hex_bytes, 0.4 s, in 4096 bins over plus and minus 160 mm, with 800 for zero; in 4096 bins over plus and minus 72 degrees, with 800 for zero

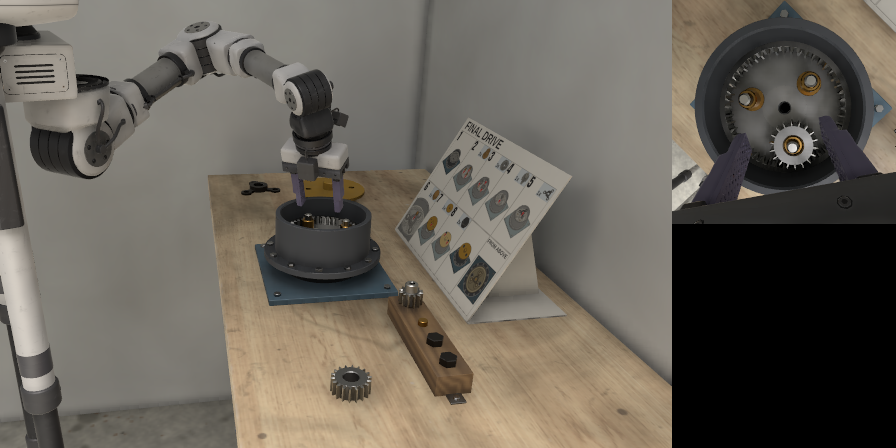R -14 417 1143, 10 95 29, 94 0 -35, 65. Base. Camera 574, 1 37 93, 100 -4 0

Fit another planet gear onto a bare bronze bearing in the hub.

C2578493F7948A79134BA800800800
